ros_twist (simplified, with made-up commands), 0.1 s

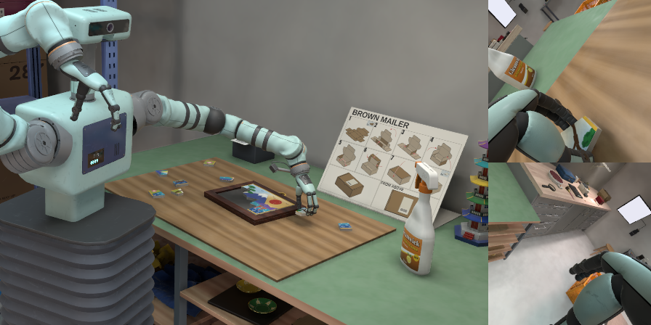R 363 -391 536, 0 0 -100, 100 0 0, 81, tips 13 -10 103, 18 89 104, 3 90 105. L 481 512 55, 0 0 -100, -87 49 0, 36, tips 13 -14 105, 17 -60 105, 3 -64 106. Base. Camera 1137 -1366 874, -40 86 -32, 90 44 5

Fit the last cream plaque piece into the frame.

right_twist: {linear: {x: 0.000, y: 0.000, z: 0.000}, angular: {x: 0.00, y: 0.00, z: 0.00}}
right_gripper: {position: 0.081}
right_thumb: {thumb_x: 0.000, thumb_y: 0.000, thumb_z: 0.000}
right_index: {index_x: 0.000, index_y: 0.000, index_z: 0.000}
right_middle: {middle_x: 0.000, middle_y: 0.000, middle_z: 0.000}
left_twist: {linear: {x: -0.121, y: 0.047, z: 0.018}, angular: {x: 0.01, y: -0.03, z: -0.75}}
left_gripper: {position: 0.021}
left_thumb: {thumb_x: 0.000, thumb_y: 0.000, thumb_z: 0.000}
left_index: {index_x: 0.000, index_y: 0.000, index_z: 0.000}
left_middle: {middle_x: 0.000, middle_y: 0.000, middle_z: 0.000}
cmd_vel: {linear: {x: 0.000, y: 0.000}, angular: {z: 0.00}}
